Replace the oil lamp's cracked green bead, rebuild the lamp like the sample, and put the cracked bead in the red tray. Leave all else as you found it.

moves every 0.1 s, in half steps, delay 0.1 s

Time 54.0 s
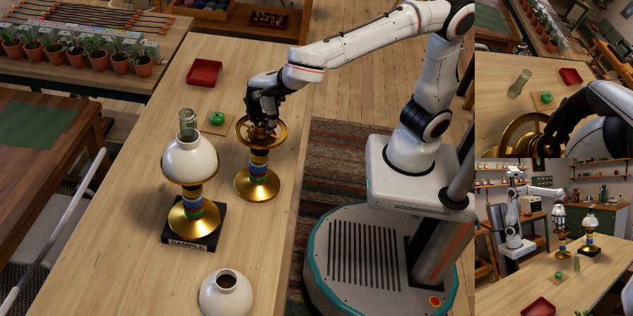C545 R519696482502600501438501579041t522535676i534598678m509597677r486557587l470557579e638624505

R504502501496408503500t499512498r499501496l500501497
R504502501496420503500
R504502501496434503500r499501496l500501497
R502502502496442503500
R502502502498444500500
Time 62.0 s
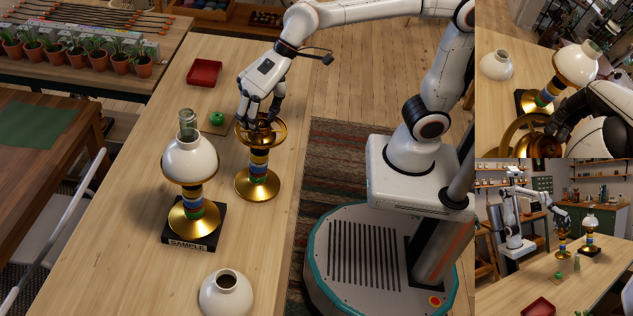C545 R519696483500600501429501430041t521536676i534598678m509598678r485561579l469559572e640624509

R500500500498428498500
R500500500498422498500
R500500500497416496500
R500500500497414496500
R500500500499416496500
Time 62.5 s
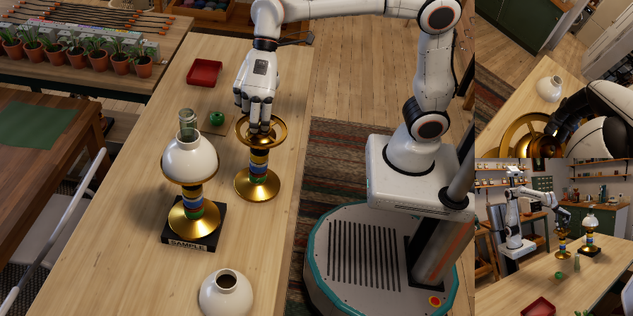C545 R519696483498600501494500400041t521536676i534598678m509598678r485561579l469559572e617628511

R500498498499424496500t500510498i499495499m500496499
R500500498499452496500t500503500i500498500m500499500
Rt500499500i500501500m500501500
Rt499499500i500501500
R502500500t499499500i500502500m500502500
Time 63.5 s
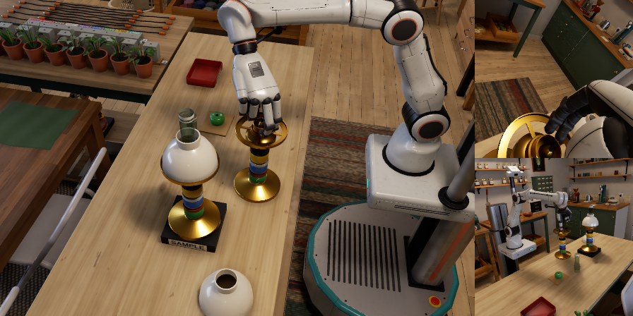C545 R518696482500600500538500408051t521530677i534603678m509603678r485561580l469559573e604634510

R502500502500534500500i500501500r501497508l500497507
R504500503500564500500r501498506l502496506
R506500503500580502500t501499500r500499504l502497505
R504500503500588502500r499500503l502499504
R504500501500588502500
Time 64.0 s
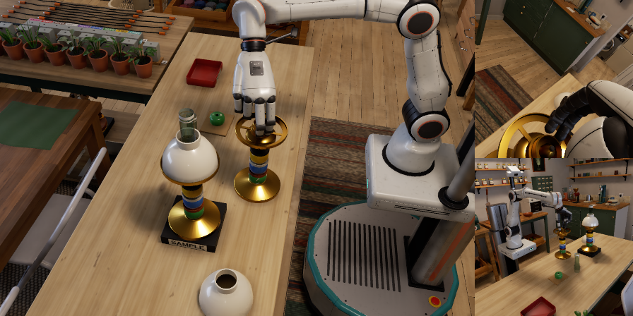C545 R518696483501600501490501401053t521530677i534603678m509603678r486558587l470555581e621627511

R504500501501580504500r500500503l500500502
R504500501501576506500r500500503l500500502
R504500501501570506500r500500503
R504500501501562504500
R504500499503556504500r500499502
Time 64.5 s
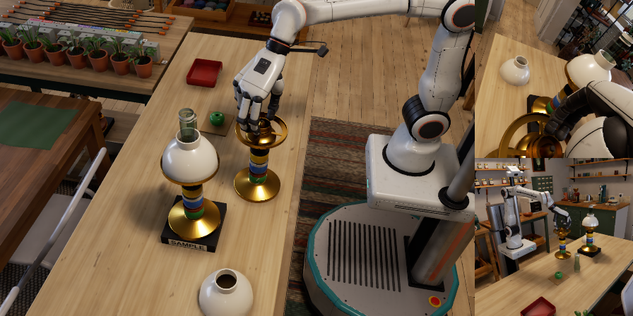C545 R519696483501600500426501433053t521529677i534603678m509603678r486558592l470555585e643623509

R502502502502554502500
R502502502502554502500
R502502502502552502500
R504500499502550502500
R502500500502550502500
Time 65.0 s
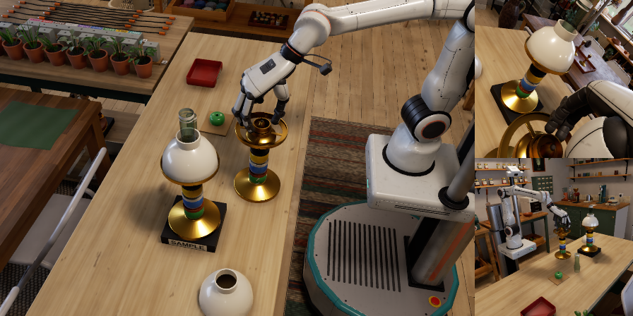C545 R519696483501600499403501477053t521529677i534603678m509603678r486557594l470555585e652624510

R502500500502552502500
R502502500504554501500
R502502502504556501500
R500500502502560500500
R500500500502570500500
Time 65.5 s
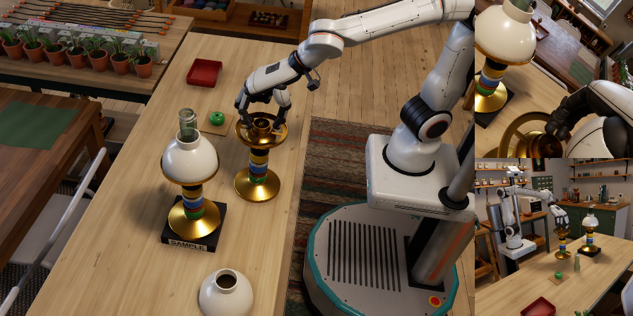C545 R519696482500600499404500529053t521529677i534603678m509603678r486557594l470555585e649623510

R500502500504582499500
R500502500504590499500
R498502498504596497500
R500502498502594498500
R500504498502592498500
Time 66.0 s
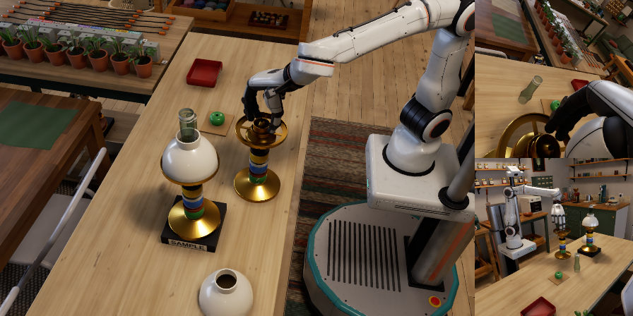C545 R519695482499600499456500590053t521529677i534604678m509603678r486557594l470555585e629626500

R500504500502572498500t500505500i500495500m500495500
R500506500501534496500
Rt500505500i500495500m500495500
Rt500504500i499501500m500501500
Rt499500500
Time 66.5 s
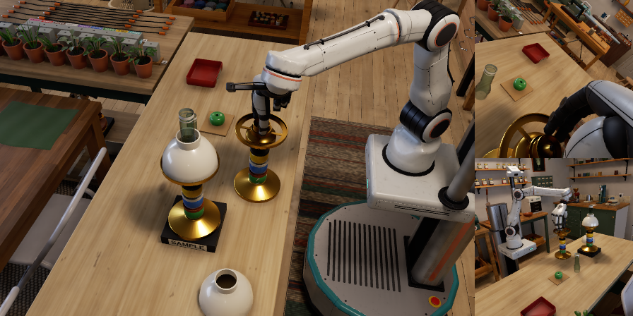C545 R519695482500600500496500600044t522534677i534599678m509600678r486557594l470555585e618629495

Rt500504499i499497499m499496499r500500499l500501499
R503502504500478500500t500508498i500492499m499493498r500500496l501501497
R503502504500440500500t501513497i500491499m500492498l501501496
R504500503498414500500r500500496l501501496
R504500503498406500500t501514497r500500496l501501496
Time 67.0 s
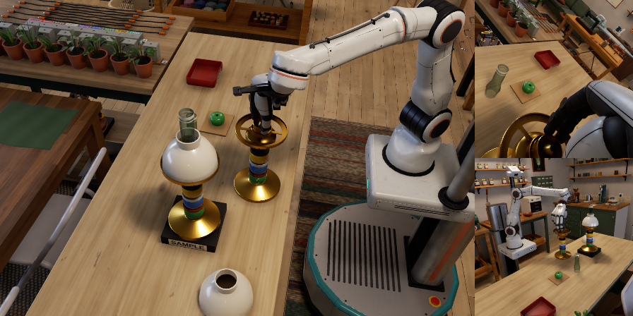C545 R519696482501600500467500594041t522535676i534598678m509598678r486557590l470556581e629626500

R504500503498404502500t500513497r500500496
R504500503498406502500r500501496l500501497
R503500504496410503500r500501496l500501497
R503502504496424503500
R503502504496436503500r500501496l500501497
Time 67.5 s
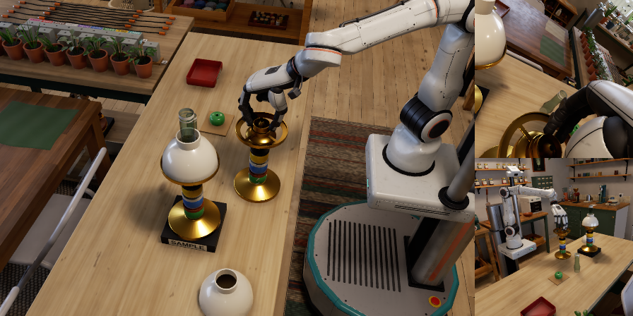C545 R519696482502600501406501535041t522536676i534598678m509598678r486558584l470558576e649623510

R502502502496442503500
R502502502496444501500
R502502502498448500500r499502498l500501498
R502502502498450500500
R502502502498450500500
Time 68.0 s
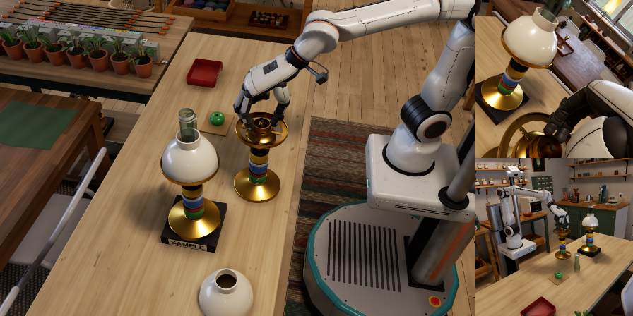C545 R519695483500600501401501483041t521536676i534598678m509598678r486559580l469559573e652624510

R500502502496448501500
R500500502496446499500
R500500502498446498500
R500500500498446500500
R500500500498440500500
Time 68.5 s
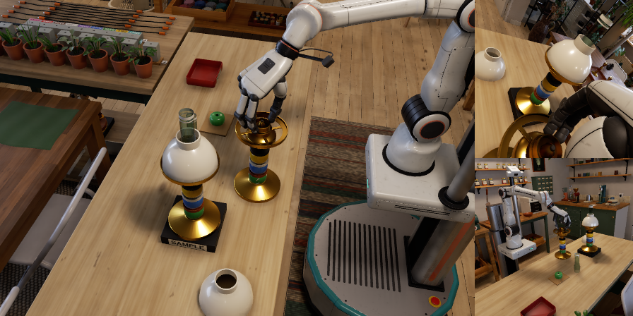C545 R519695483500600501422500437041t521535676i534598678m509598678r486560579l469560572e643623509

R500500502498432498500
R500500500500428498500
R500500500500422498500
R500500500500414498500
R500500500499414496500
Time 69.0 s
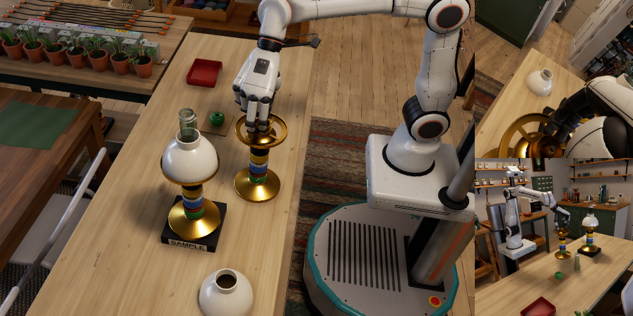C545 R519695483498600500479500402041t521535676i534598678m509598678r486560579l469560572e621627511

R500500500499416496500
R500500498499428496500t501510498i499495499m500496499r500501500
R500500498501456496500t500503500i500499500m500499500
Rt499500500i500501500m500501500r500499500
Rt498499500i500501500m500502500r500499500
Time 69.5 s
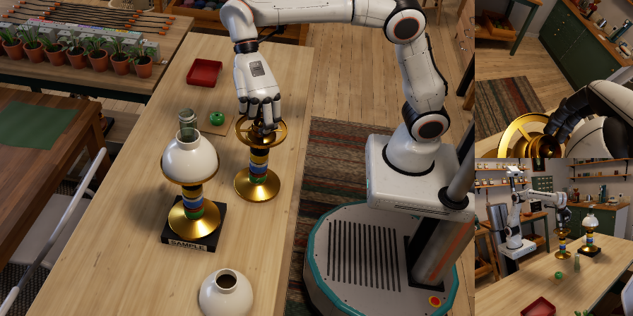C545 R518695483499600500539500408043t523534677i534599678m509598678r486560579l469560572e604634510

Rt498499500i500502500m500503500
Rt499498500i500503500m500503500
Rt499497500i500504500m500504500
Rt499497499
Ri500502500r500500502l500499502
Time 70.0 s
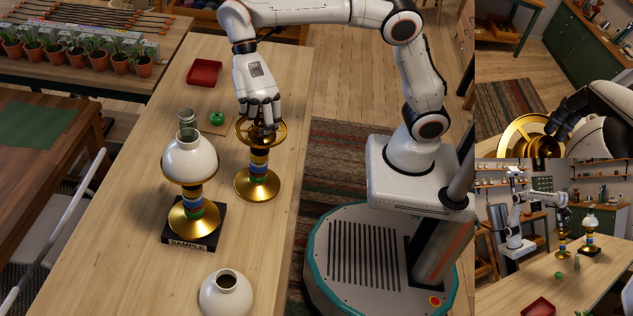C545 R518695482500600500538500408051t522530677i534603678m509603678r486559579l469560572e604634510

R503500504500508500500r500497504
R504500503500536500500t500500501i499500500r500498508l501497507
R504500503500564500500t500500501r500499506l501498504
R506500501500580502500r500500504l501498507
R504500501501586504500r500500503l501499506
